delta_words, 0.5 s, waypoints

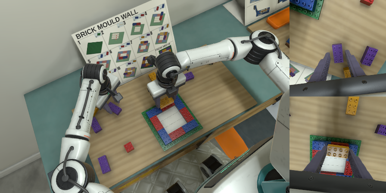R 37 742 328, 1 100 0, 89 -1 46, 62. L -186 767 321, 1 100 0, -52 0 -85, 45. Base. Camera 834, -6 90 43, 100 6 0

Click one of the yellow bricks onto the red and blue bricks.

R left 21 down 16 near 16 ccw 2 close 9 L left 5 down 8 away 2 cw 2 B500500500
